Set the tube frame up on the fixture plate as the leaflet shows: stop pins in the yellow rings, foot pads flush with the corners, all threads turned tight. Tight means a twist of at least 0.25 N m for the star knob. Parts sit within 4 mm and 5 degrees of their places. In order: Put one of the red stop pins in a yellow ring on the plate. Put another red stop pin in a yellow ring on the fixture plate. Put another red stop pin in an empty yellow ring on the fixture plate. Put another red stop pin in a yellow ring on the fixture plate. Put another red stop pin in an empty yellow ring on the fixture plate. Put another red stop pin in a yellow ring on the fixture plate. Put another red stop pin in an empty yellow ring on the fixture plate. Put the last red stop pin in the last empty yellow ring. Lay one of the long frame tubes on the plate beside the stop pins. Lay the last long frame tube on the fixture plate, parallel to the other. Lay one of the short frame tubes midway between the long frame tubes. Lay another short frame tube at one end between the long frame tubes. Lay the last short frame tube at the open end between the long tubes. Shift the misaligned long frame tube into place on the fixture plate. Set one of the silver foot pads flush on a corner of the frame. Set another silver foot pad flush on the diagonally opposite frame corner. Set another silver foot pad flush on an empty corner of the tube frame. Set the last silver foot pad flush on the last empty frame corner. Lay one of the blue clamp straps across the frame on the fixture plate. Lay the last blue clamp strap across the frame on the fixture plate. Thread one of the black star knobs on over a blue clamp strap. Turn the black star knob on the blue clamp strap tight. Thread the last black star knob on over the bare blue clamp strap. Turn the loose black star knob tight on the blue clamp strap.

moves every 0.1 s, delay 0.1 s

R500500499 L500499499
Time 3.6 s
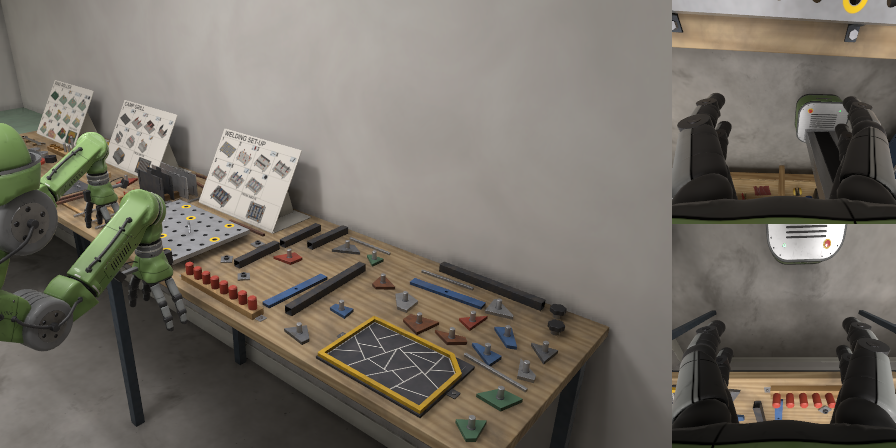C523 R397681545500600500424500565126t518426647i518574647m482574647r482426647e363646482 L329681656500600500576500435126t518574647i518426647m482426647r482574647e303634585

R500497499 L500496499
R499490499e500490500 L500489499e500491500
R499481499e500482500 L500481499e500483500
R500477498e500478501 L500476499e500478500
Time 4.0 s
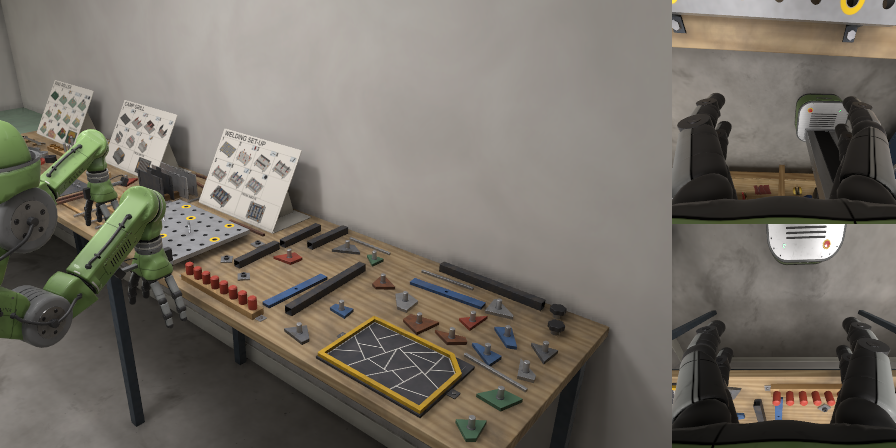C523 R397676545500600500424500565126t518426647i518574647m482574647r482426647e363641482 L329676656500600500576500435126t518574647i518426647m482426647r482574647e303630585

R500478498e500479501 L499478498e500478500
R500483499e500483500 L499482498e500481500
R500491499e500491501 L500491499e500490500
hold
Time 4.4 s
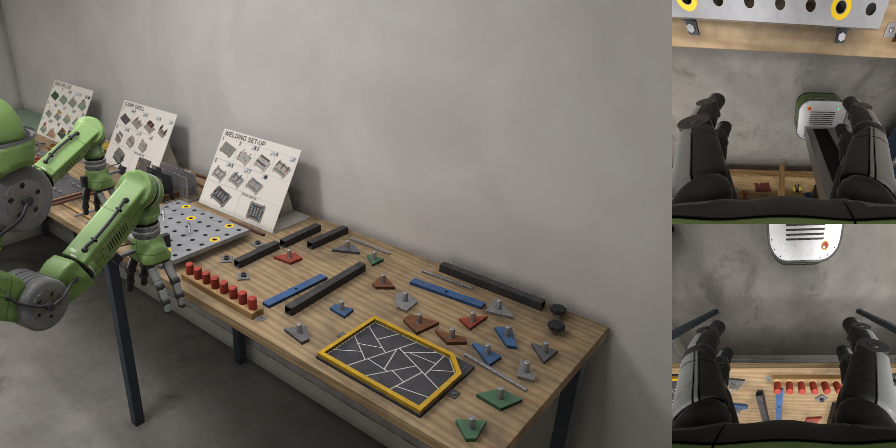C523 R397669545500600500424500565126t518426647i518574647m482574647r482426647e363634482 L329669656500600500576500435126t518574647i518426647m482426647r482574647e303623585

hold
hold
hold
R506499501t500502500i500499500m500499500r500501500 L507500496500506500500t500498500i500502500m500502500r500498500
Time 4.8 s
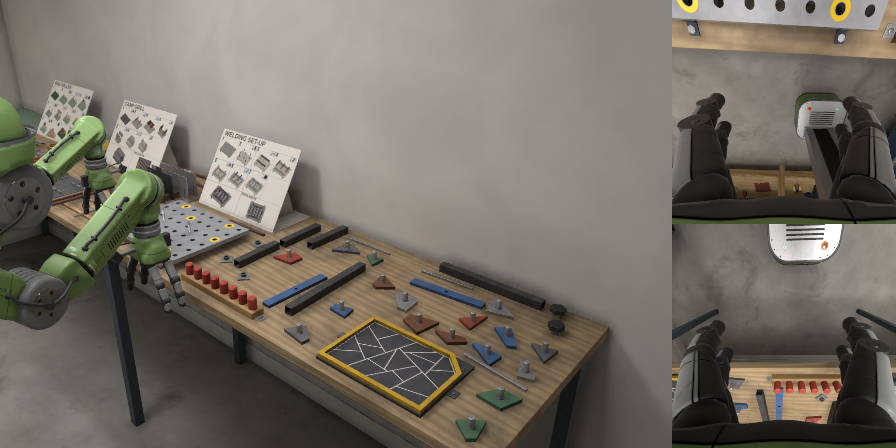C523 R397669545500600500424500565126t518426647i518574647m482574647r482426647e363634482 L329669656500600500576500435126t518574647i518426647m482426647r482574647e303623585

R516500503t500507500i500493500m500493500r500507500 L516502494500513500500t500493500i500507500m500507500r500493500
R530501506t500512500i500488500m500488500r500512500 L525504493500519500500t500488500i500512500m500512500r500488500
R541501510t500511500i500489500m500489500r500511500 L531505492500524500500t500489500i500511500m500511500r500489500
R549501512t500509499i500490499m500490499r500510499 L534506491500526500500t500491500i500511500m500511500r500489500
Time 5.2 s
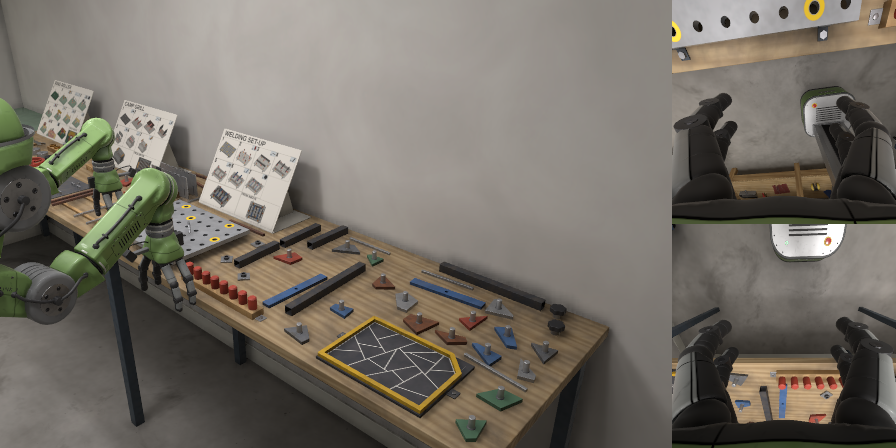C523 R409670548499600500424500565109t518438647i518562647m482562647r482438647e369634489 L339671653500600500556500417109t518563647i518437647m482437647r482563647e307624585

R552501512t500506500i500489500m500489500r500511500 L534506490500526500500t500494500i500511500m500511500r500489500
R552501510t500504500i500489500m500489500r500511500 L534506490500527500500t500496500i500511500m500511500r500489500
R552501506t500505500i500488500m500488500r500512500e531494521 L533505490500527499500t500495500i500511500m500511500r500489500
R551501496t500507500i500489500m500489500r500511500e529493515 L533505490500527499500t500493500i500511500m500511500r500489500e509501501
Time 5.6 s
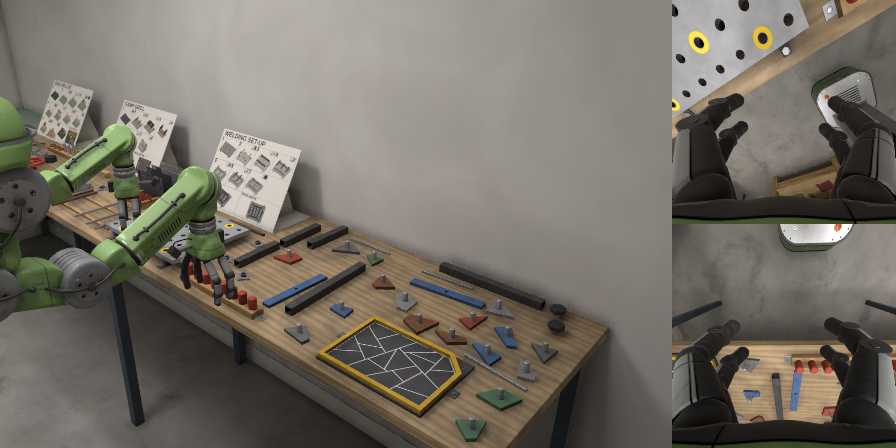C523 R432671553499600499424500565089t518445647i518550647m482550647r482450647e381632500 L354674650499600500519500402089t518556647i518450647m482450647r482550647e313626585

R548501485t500508500i500489500m500489500r500511500 L533505490500526499500t500492500i500511500m500511500r500489500
R540503470t500509500i500488500m500488500r500512500 L534505489500526500500t500491500i500512500m500512500r500488500
R529503458t500509500i500488500m500488500r500512500 L534505490500527500500t500491500i500512500m500512500r500488500
R517503449t500509500i500494500m500494500r500505500 L533505490500527499500t500491500i500512500m500512500r500488500
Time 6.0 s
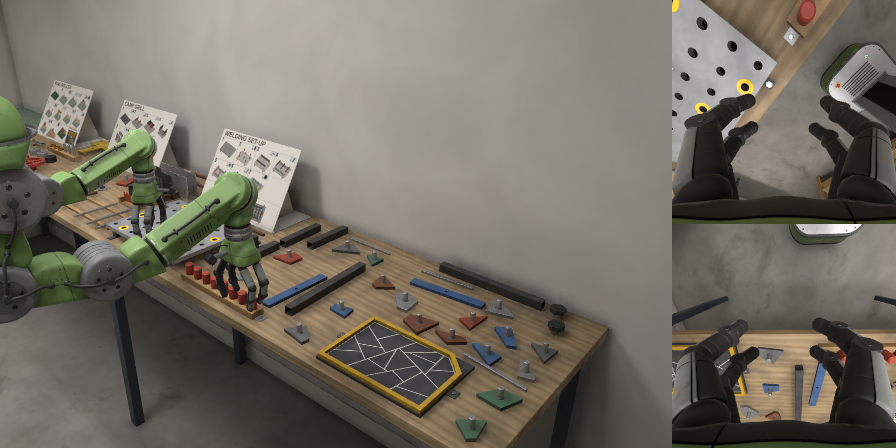C523 R449672542499600500424499565064t518455647i518536647m482536647r482464647e389631499 L369677646499600500479500402065t518545647i518464647m482464647r482536647e321625586

R508502446t500509500i500495500m500495500r500505500 L532505490500526499500t500492500i500511500m500511500r500489500
R504502446t500511500i500496500m500496500r500504500 L531505491500526499500t500489500i500506500m500506500r500494500
R503503446t500503500i500493499m500493499r500507499 L530505492500525499500t500488500i500504500m500504500r500496500
R503503446t500511498i500480495m500480495r500520495 L524504493501520499500t500495499r500498499
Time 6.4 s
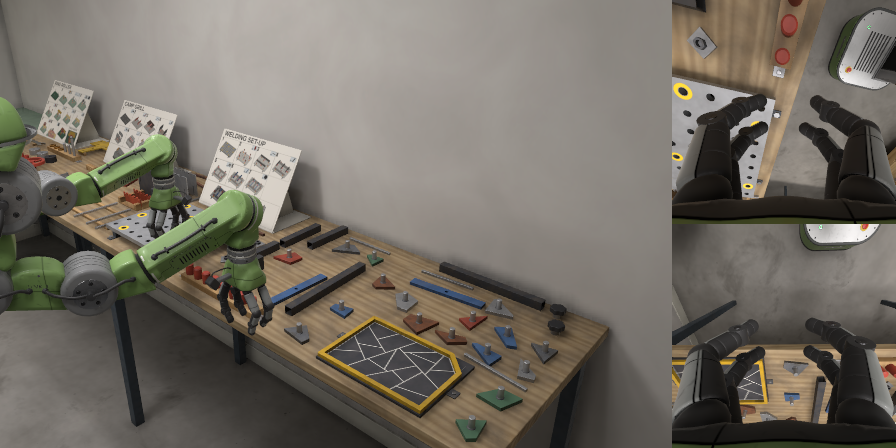C523 R452673519500600501424500565048t518467647i518530647m482530647r482470647e384632490 L383679642500600500443499418043t518532647i518473647m482473647r482527647e329625588

R503503446t500504500i500500499m500500499r500501500 L517503495501514500500t500494498i500513497m500513497r500487497
R502503446i500505501m500505501r500495501 L508501497500507500500t500497500i500501500m500501500r500499500
R502502446 Lt500495499i500506498m500506498r500495499
R502502446t500499500 Lt500489498i500512496m500512496r500488496
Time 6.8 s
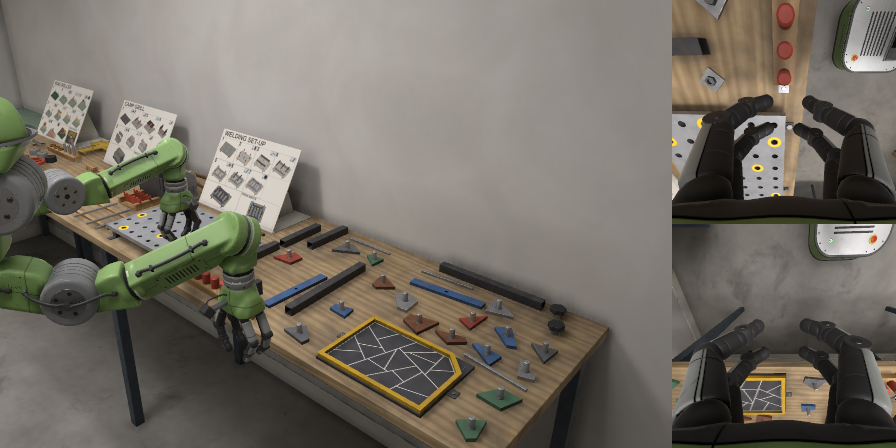C523 R454675496500600501424499565042t518471647i518528646m482528646r482472646e380632483 L388680641499600500433499426032t518526646i518479646m482479646r482521646e332624588

R502502446 L498499500t500499501i500496501m500496501r500504501
R503503447
R503503450
R502502459
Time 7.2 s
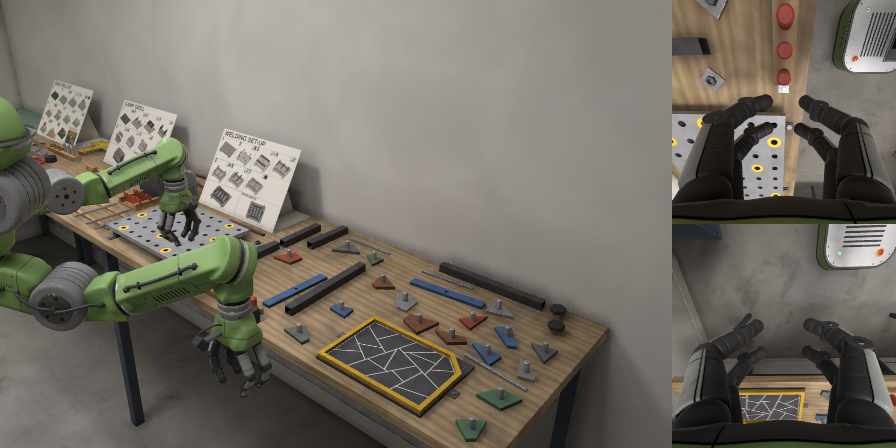C523 R456676473500600501424499565044t518470646i518530647m482530647r482470647e381632479 L388680641500600500433500426032t518525647i518477647m482477647r482523647e332624588

R501501471
R500500485
hold
hold
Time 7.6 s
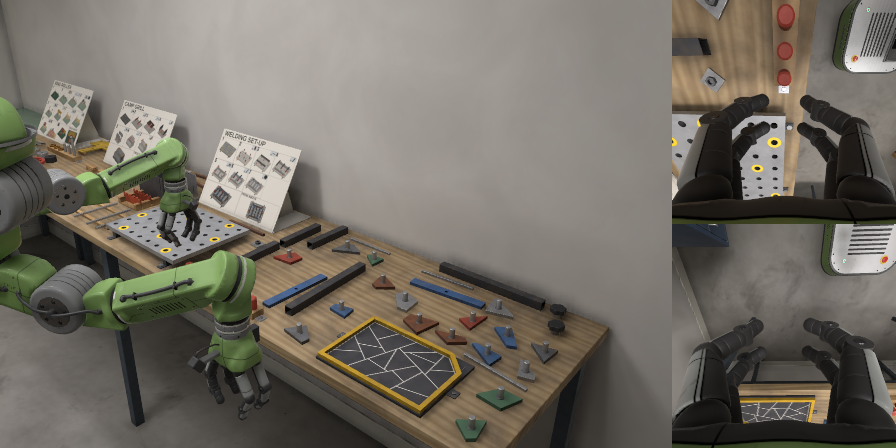C523 R457677465500600500424500565044t518470646i518530647m482530647r482470647e383632477 L388680641500600500433500426034t518525647i518475647m482475647r482525647e332624588

Re505512499 Le501509501
hold
hold
R499499499
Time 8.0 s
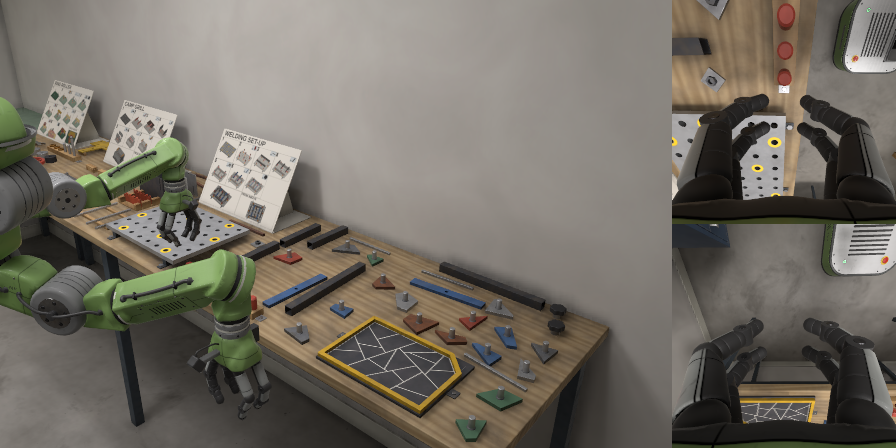C523 R457677465500600500424500565044t518470646i518530647m482530647r482470647e383633477 L388680641500600500433500426034t518525647i518475647m482475647r482525647e332627588

hold
hold
R498498500
L497499500
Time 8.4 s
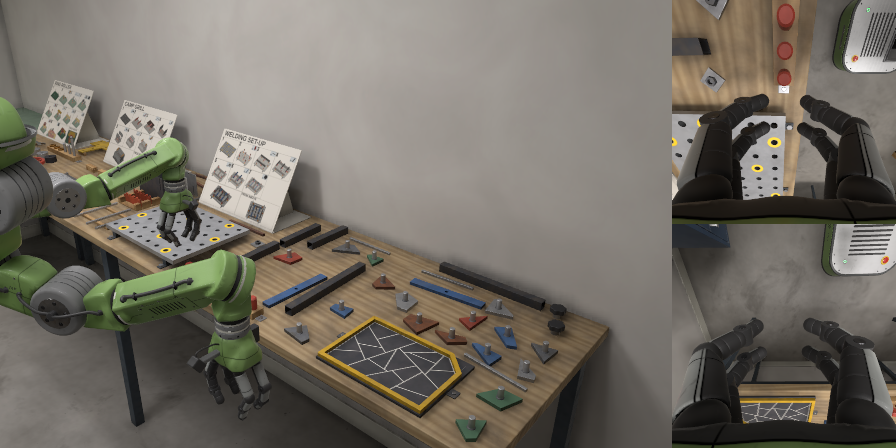C523 R457677465500600500424500565044t518470646i518530647m482530647r482470647e383632477 L388680641500600500433500426034t518525647i518475647m482475647r482525647e332627588

R498499500
hold
hold
R499493499e505506499 L501509497e501498501
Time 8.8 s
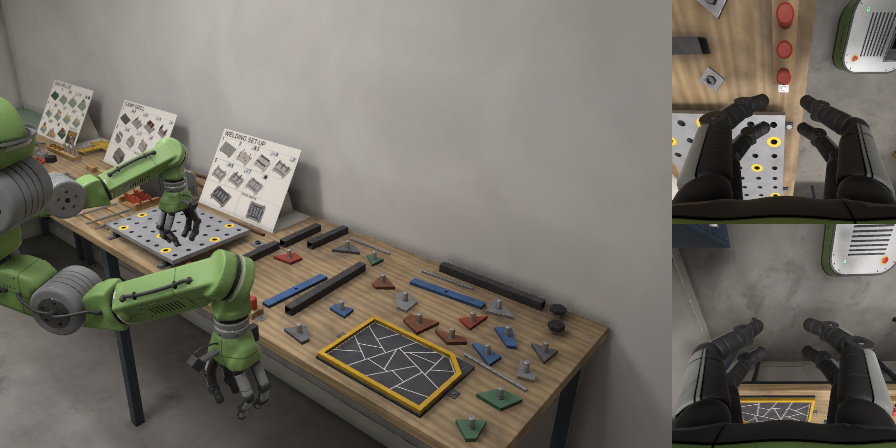C523 R456677465500600500424500565044t518470646i518530647m482530647r482470647e382632477 L387680641500600500433500426034t518525647i518475647m482475647r482525647e332627588

R500488499 L503520495
R500491499 L503527495
L501529497
L500528498
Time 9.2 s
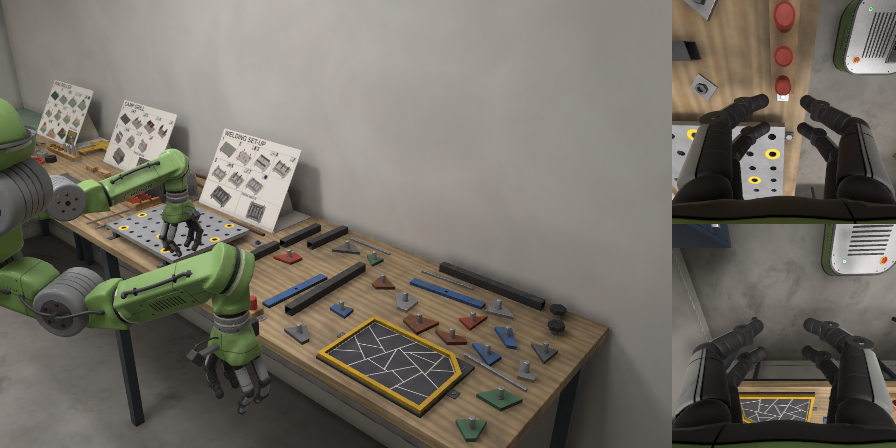C523 R457674465500600500424500565044t518470646i518530647m482530647r482470647e384633477 L389691640499600500433499426034t518525647i518475647m482475647r482525647e333629587

L499523499
L498517500
L498513500
L499507500
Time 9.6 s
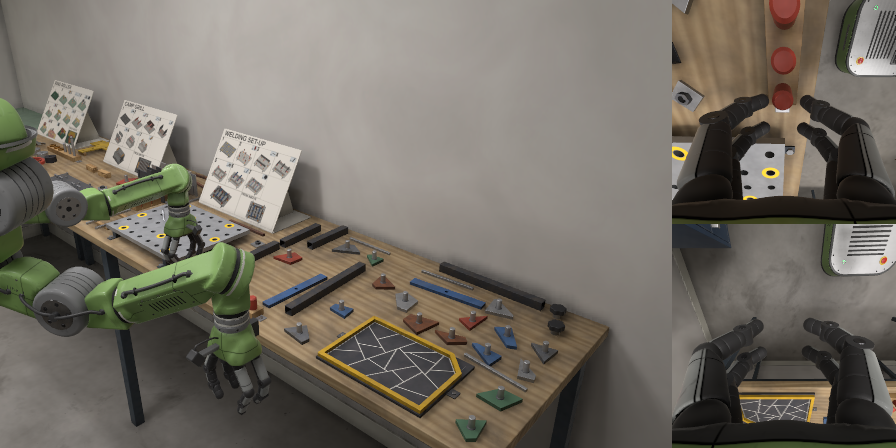C523 R457673465500600500424500565044t518470646i518530647m482530647r482470647e384633477 L389700639499600500433499426034t518525647i518475647m482475647r482525647e333632587

L499502499
L499500499
hold
hold
hold
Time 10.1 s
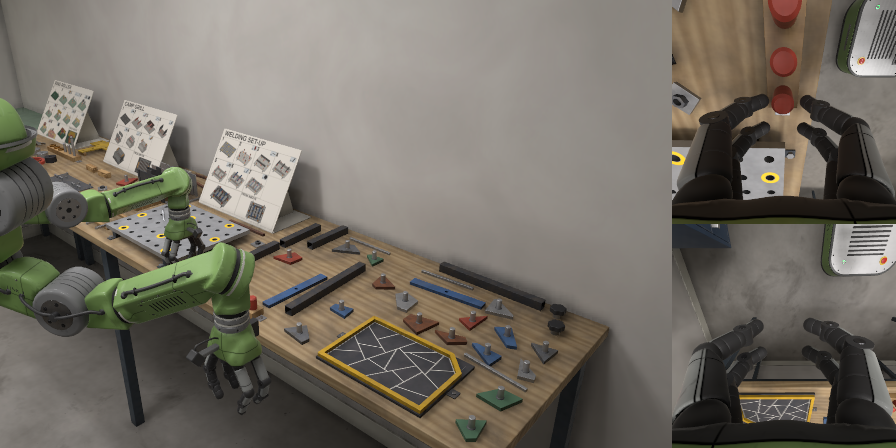C523 R457674465500600500424500565044t518470646i518530647m482530647r482470647e384633477 L389701639500600500433500426034t518525647i518475647m482475647r482525647e333633587

L499500500
L500499500t500496500i500503500m500503500r500497500
L500499500t500491500i500509500m500509500r500491500
Lt500496499i500504499m500504499r500496499
Lt500488496i500517494m500517494r500483494
L499499500t500499500i500501500m500504500r500496500
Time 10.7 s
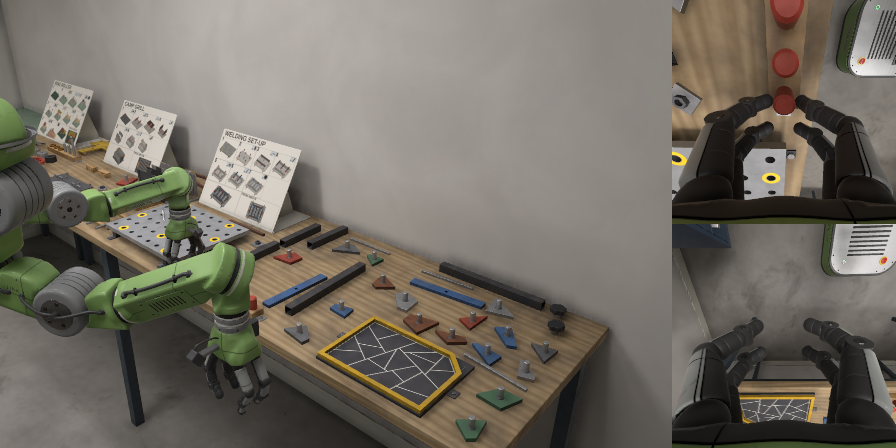C523 R457674465500600500424500565044t518470646i518530647m482530647r482470647e384633477 L389701639500600500433500426023t518519647i518481647m482481646r482519646e333632587

Lt500501500i500499500m500502501r500498501
Lt500499500i500501500m500497502r500503502
Lt500487495i500518493m500513494r500487494
Lt500478490i500531485m500527485r500473485
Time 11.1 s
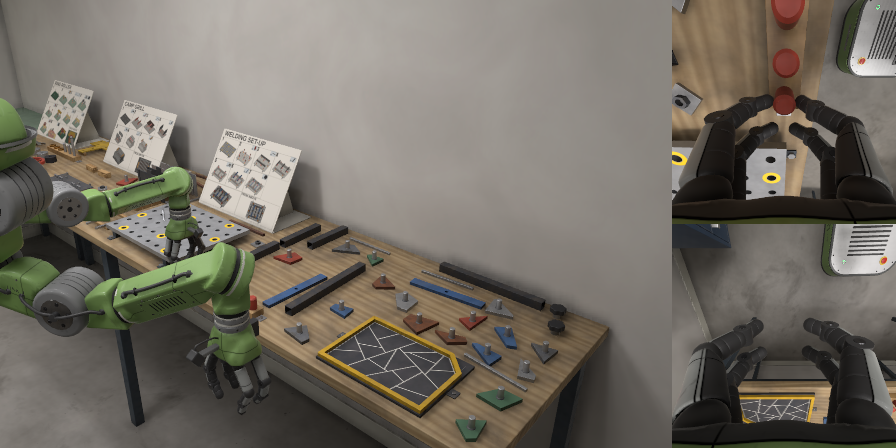C523 R457674465500600500424500565044t518470646i518530647m482530647r482470647e384633477 L390701640500600500433500426022t518519646i518481646m482486646r482514646e333632587

Lt500474487i500537480m500531481r500469481
L499498500m500524485r500476485
L499490500t500474487i500536480m500524486r500476486
L498480500t500479491i500529486m500517491r500483491
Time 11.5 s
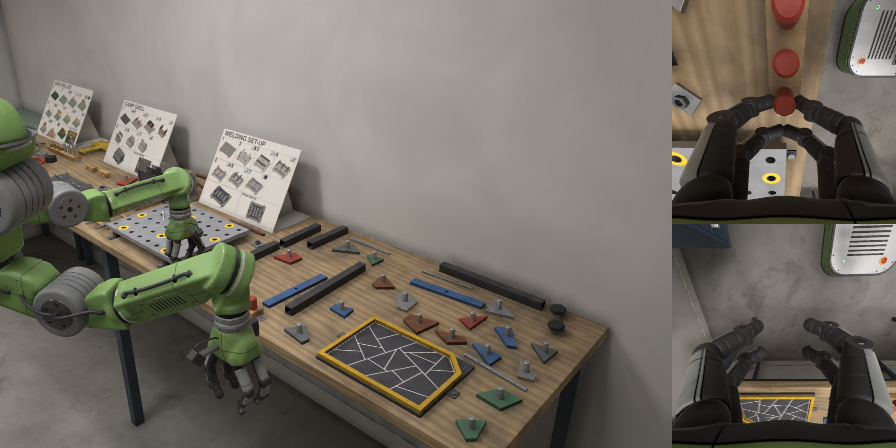C523 R457674465500600500424500565044t518470646i518530647m482530647r482470647e384633477 L390700640499600500433499426017t518517646i518483646m482495642r482505641e333632587

L496468502t500486495i500520492m500509497r500491497
L492460506t500488496i500517494m500506498r500494498
L484460515t500487495i500519492m500508496r500492496
L476467525t500484493i500522490m500512494r500488494
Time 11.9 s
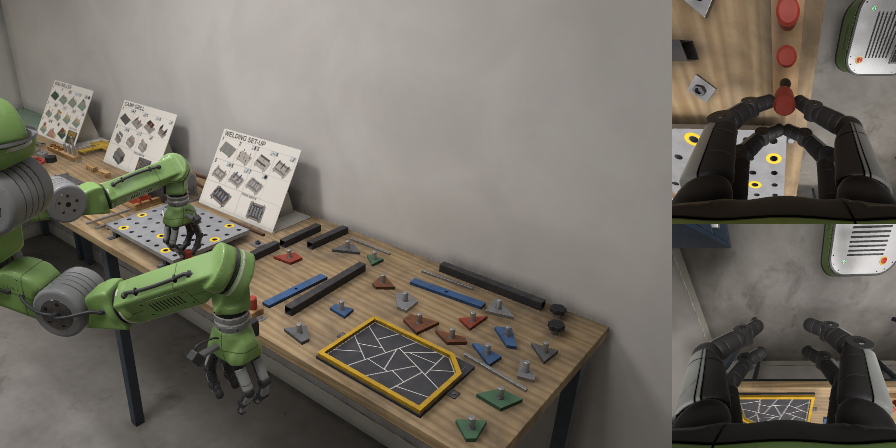C523 R457674465500600500424500565044t518470646i518530647m482530647r482470647e384633477 L388686642500600500433500426018t518517646i518483646m482494643r482506643e331627588

L470478533t500482492i500525488m500514492r500486492
L467489537t500480491i500527487m500517491r500484491
L466498537t500478490i500530485m500519489r500481489
L468502535t500477489i500533483m500521488r500479488
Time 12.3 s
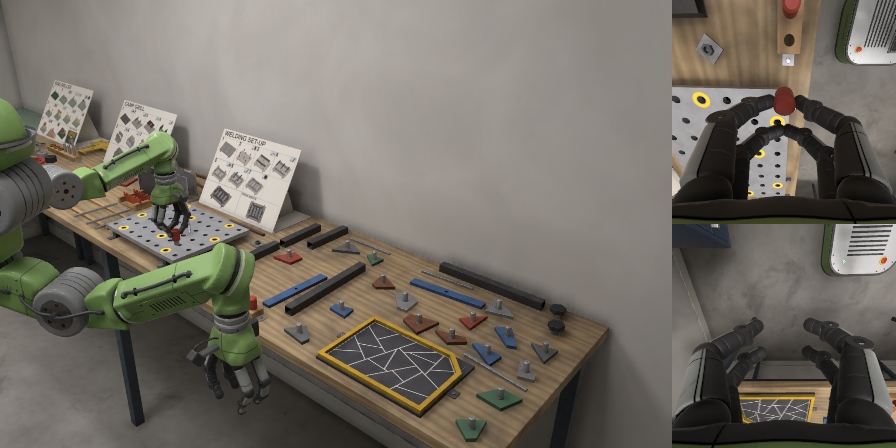C523 R457674465500600500424500565044t518470646i518530647m482530647r482470647e384633477 L375679656500600500433500426018t518517646i518483646m482495642r482505642e327622597

R499499499 L472507529
L477511523i500532483m500520488r500480488
L485516514i500531484m500520489r500481489
L493519507
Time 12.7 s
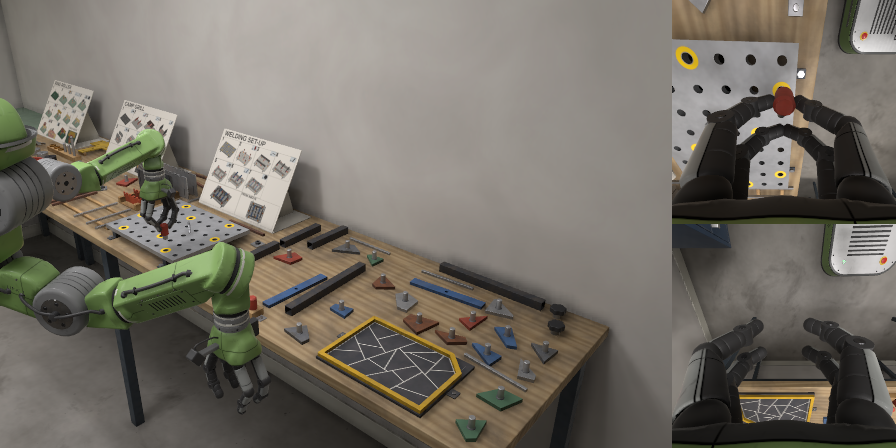C523 R457673465500600500424500565044t518470646i518530647m482530647r482470647e384633477 L364683668500600499433499426017t518516646i518483646m482495642r482505642e323622603

L497518501
L499513500t500479490m500519489
L499507499
L499502499
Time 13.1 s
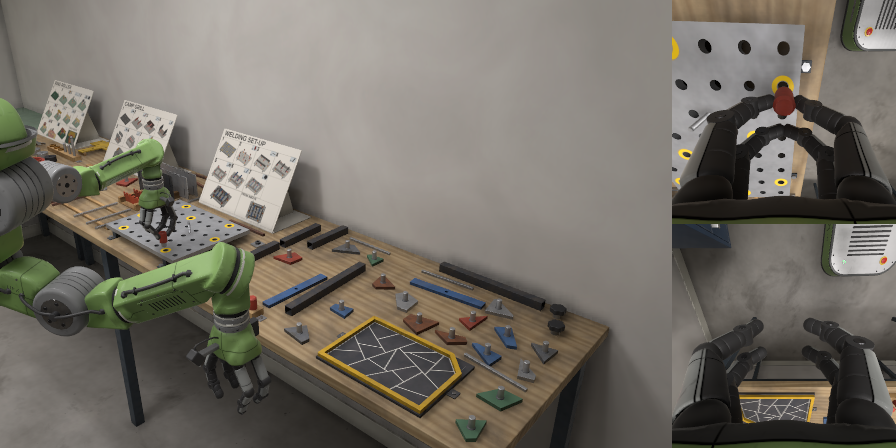C523 R457673465500600500424500565044t518470646i518530647m482530647r482470647e384633477 L363691669500600500433499426017t518516646i518483646m482495642r482505642e323624603

hold
hold
hold
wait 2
L500499498
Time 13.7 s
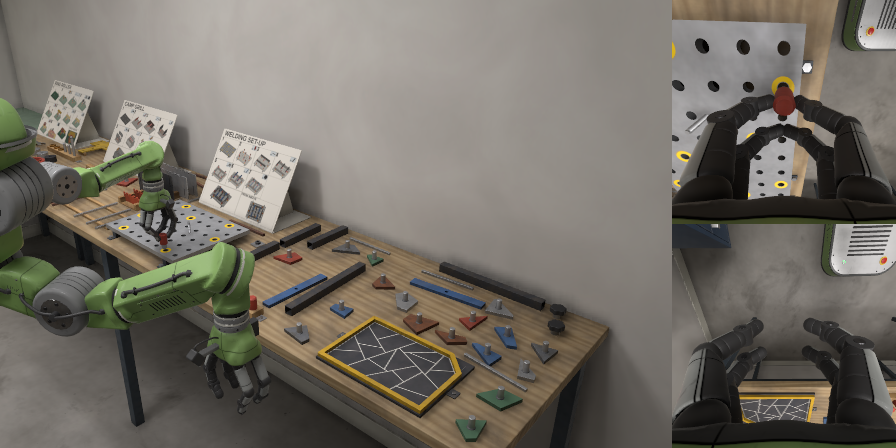C523 R457673465500600500424500565044t518470646i518530647m482530647r482470647e384633477 L363691669500600500433500426017t518517646i518483646m482495642r482505642e323625603

hold
hold
hold
L500499499
L502501499
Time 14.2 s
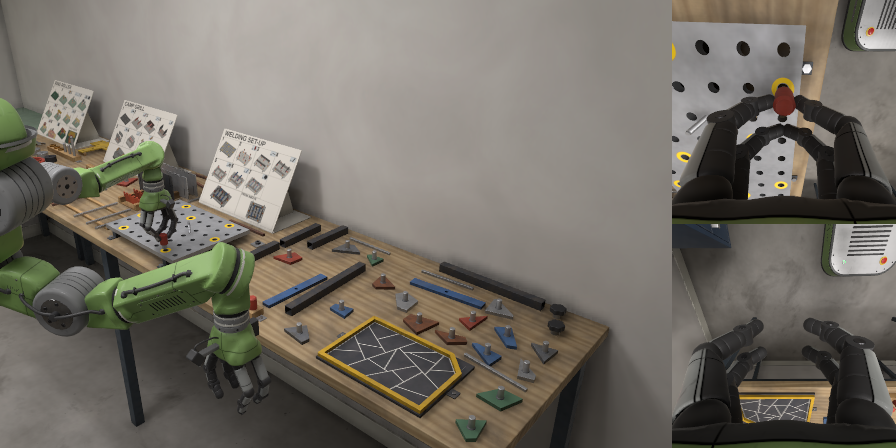C523 R457673465500600500424500565044t518470646i518530647m482530647r482470647e384633477 L364691669500600500433500426017t518517646i518483646m482495642r482505642e323625603

L501506499
L500510499
L499510499
L499509499
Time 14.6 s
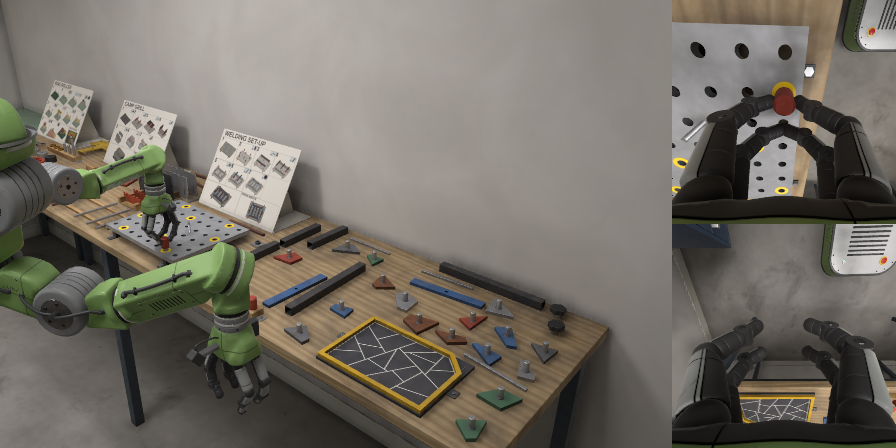C523 R457673465500600500424500565044t518470646i518530647m482530647r482470647e384633477 L364695669499600500433499426017t518517646i518483646m482495642r482505642e324625603

L499505499
hold
hold
L499500499t500484493i500524489m500514492r500486492
Lt500494498i500508497m500505498r500495498
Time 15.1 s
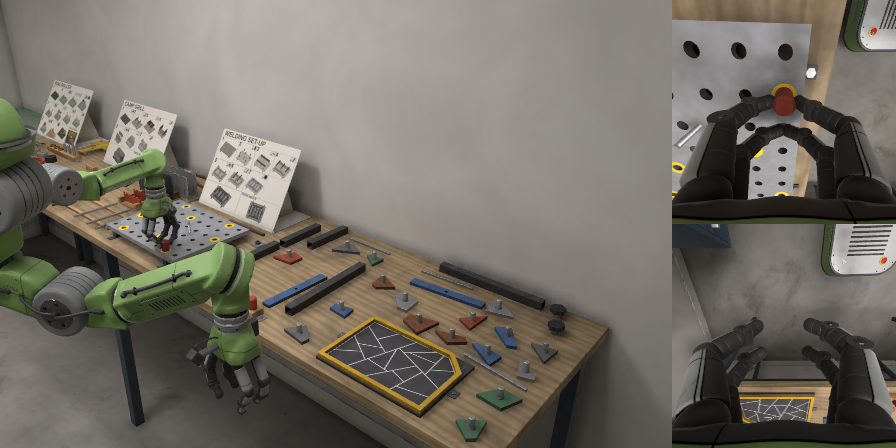C523 R457673465500600500424500565044t518470646i518530647m482530647r482470647e384633477 L364697669500600500433500426017t518516646i518483646m482495642r482505642e324626603

Lt500501500i500499500m500499500r500501500
Lt500501500i500499500m500499500r500501500
Lt500502500i500499500m500499500r500501500
Lt500502500i500498500m500498500r500502500
Lt500506500i500495500m500492501r500508501
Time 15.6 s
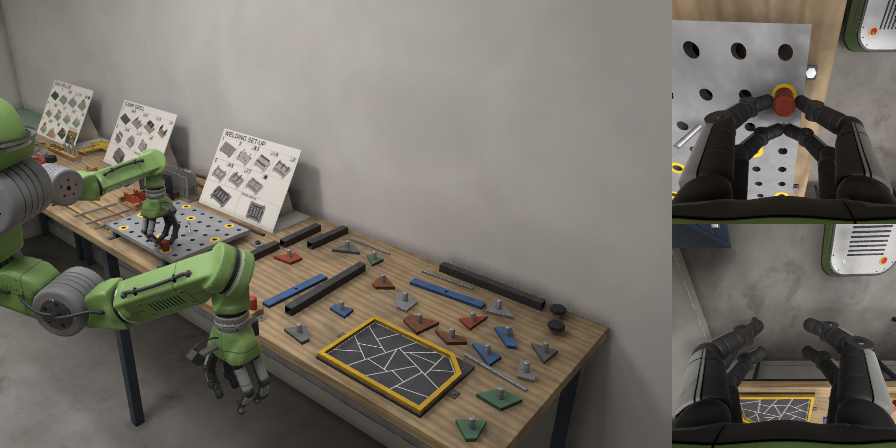C523 R457673465500600500424500565044t518470646i518530647m482530647r482470647e384633477 L364697669500600500433500426023t518519647i518481646m482493643r482508643e324626603

Lt500506500i500493500m500486502r500513502
Lt500504500i500496500m500486503r500513503
Lm500490502r500510502
L499497499
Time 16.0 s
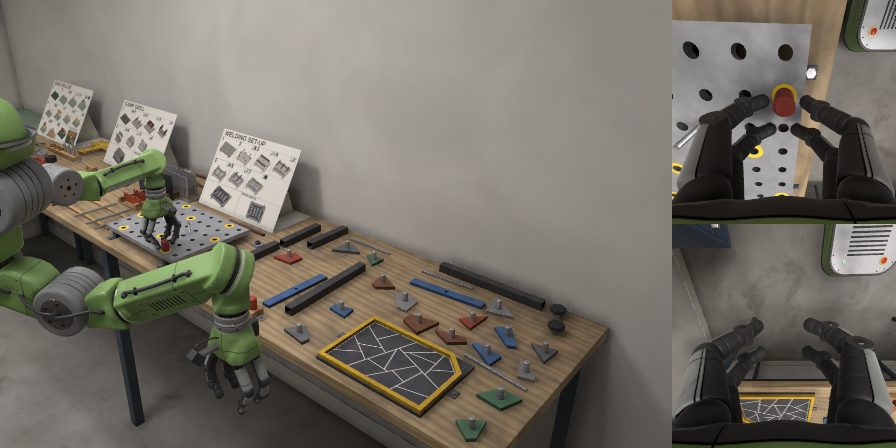C523 R457673465500600500424500565044t518470646i518530647m482530647r482470647e384633477 L364697669500600500433500426034t518525647i518475646m482479645r482520645e324626603

R499499500 L499487499m500497501r500504501
L501477497
L511474486
L521478473
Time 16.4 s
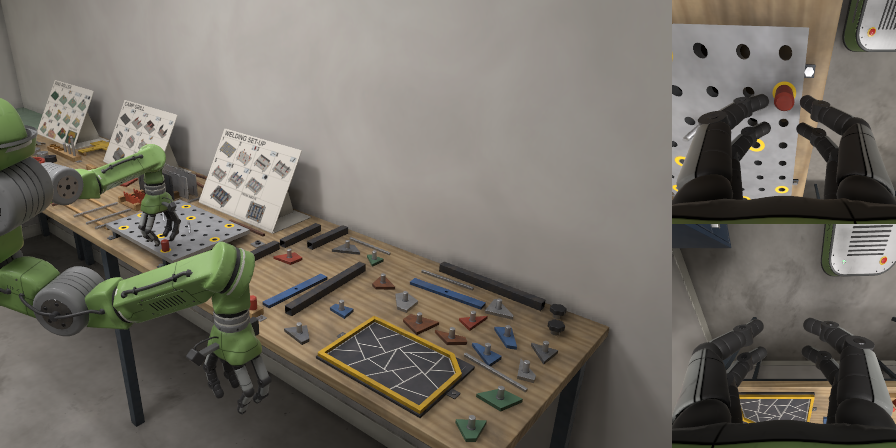C523 R457673465500600500424500565044t518470646i518530647m482530647r482470647e384633477 L365690668500600500433500426034t518525647i518475646m482476647r482524646e324624601

L529485465
L533493462
R499500500 L534498461
L534501461
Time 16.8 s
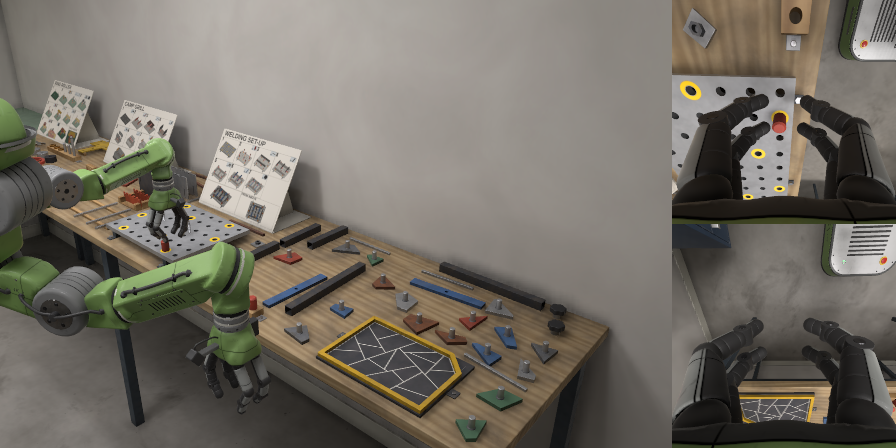C523 R457673465500600500424500565044t518470646i518530647m482530647r482470647e384633477 L378685653500600500433500426034t518525647i518475646m482476647r482525647e330625593

L532504463
L530507465
L525513470
L519518477
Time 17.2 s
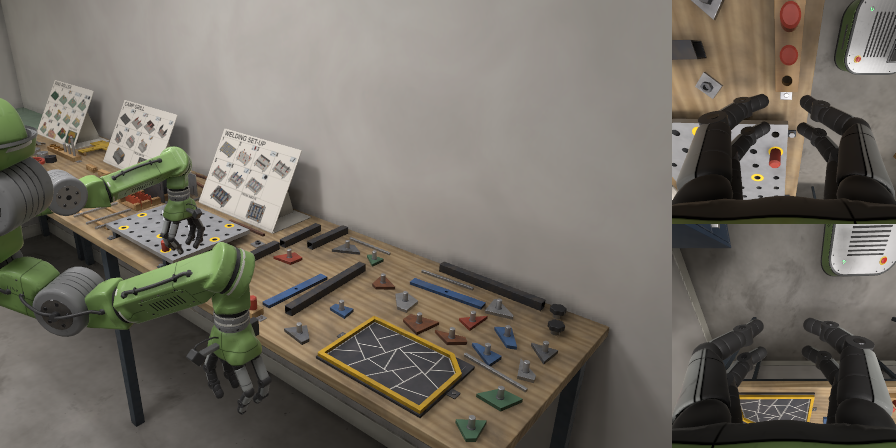C523 R457673465500600500424500565044t518470646i518530647m482530647r482470647e384633477 L393688638499600500433500426034t518525647i518475646m482476647r482525647e335625586

L511522486
L504522494
L499519498
L498514500
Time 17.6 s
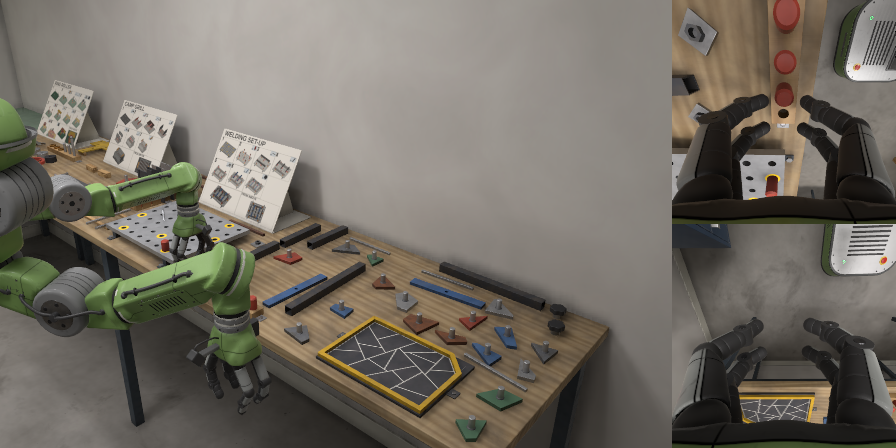C523 R457674465500600500424500565044t518470646i518530647m482530647r482470647e384633477 L397697632499600500433499426034t518525647i518475646m482476647r482525647e337628584

L498508500
L499503500
hold
hold
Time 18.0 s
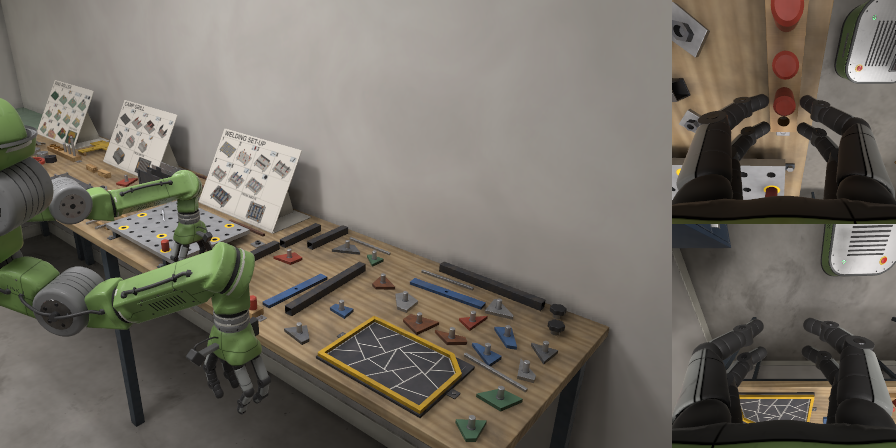C523 R457673465500600500424500565044t518470646i518530647m482530647r482470647e384633477 L397701633500600500433500426034t518525647i518475646m482476647r482525647e337629585

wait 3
L498499500
hold
hold
L498500500
hold
hold
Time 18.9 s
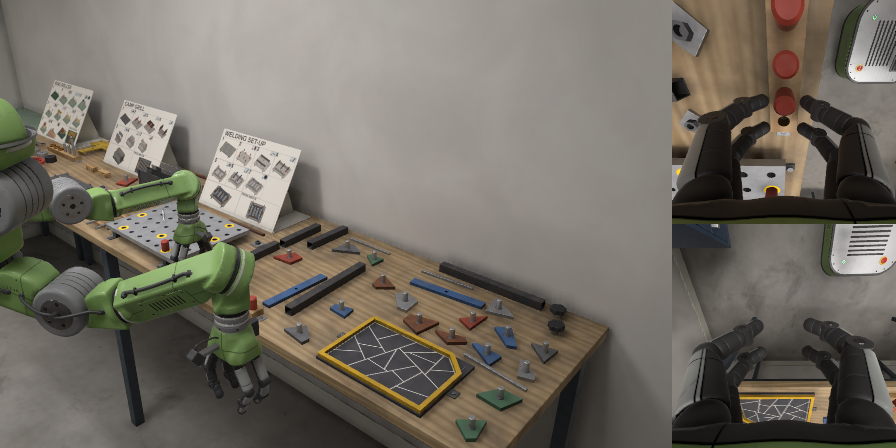C523 R457673465500600500424500565044t518470646i518530647m482530647r482470647e384633477 L397701633500600500433500426034t518525647i518475646m482476647r482525647e337629585

L498499500
Lt500497500i500502500m500503500r500497500
L498499500t500492500i500508500m500509500r500492500
Lt500491500i500509500r500491500
Lt500493498i500511497m500511497r500490497
Lt500485493i500522490m500522490r500478490
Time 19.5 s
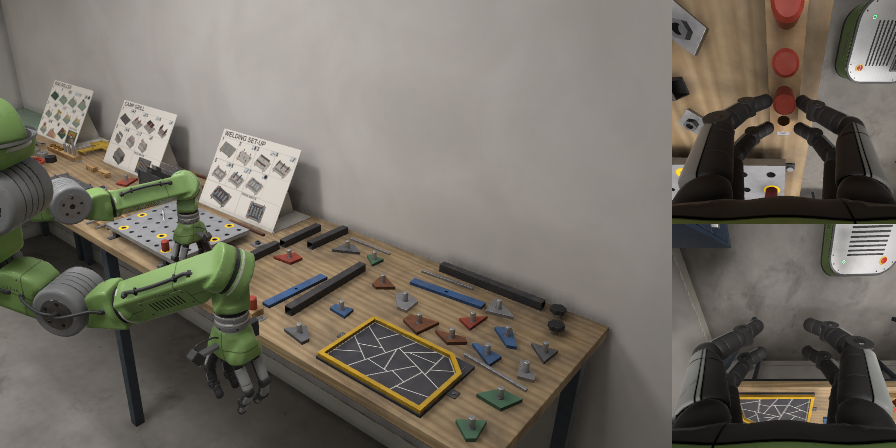C523 R457673465500600500424500565044t518470646i518530647m482530647r482470647e384633477 L397701633500600500433500426021t518518647i518481647m482483647r482518647e337629585

Lt500477488i500534482m500532482r500469483
L499497500t500475487i500535480m500527483r500473484
R499499499 L499488500t500474487i500536480m500523486r500477486
L498477500r500477487
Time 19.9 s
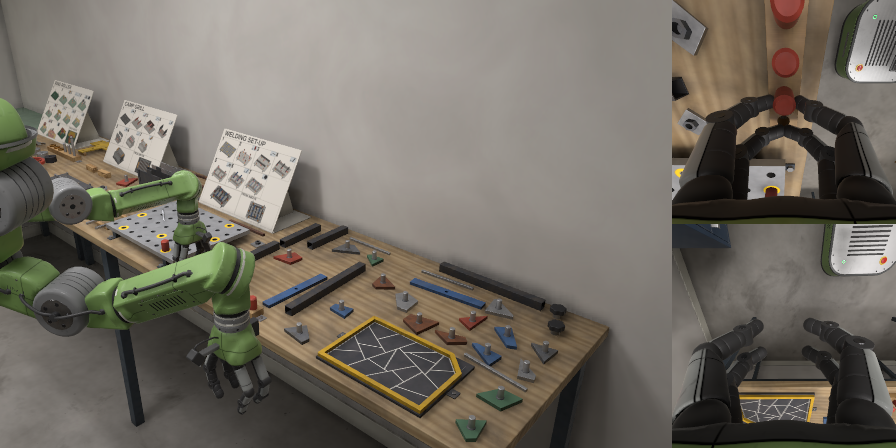C523 R457673465500600500424500565044t518470646i518530647m482530647r482470647e384633477 L397700633499600500433500426018t518516645i518483645m482495641r482505641e337629585

R499499499 L497464501t500475488
L493454504
L482454513
L471461522
